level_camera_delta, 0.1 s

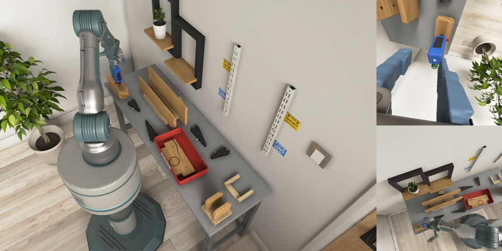R -435 1109 1380, -16 91 39, -88 5 -47, 59. Base. Camera 1373, 2 77 64, 100 -2 0

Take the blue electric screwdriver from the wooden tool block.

R480509501494484501500 B500500500
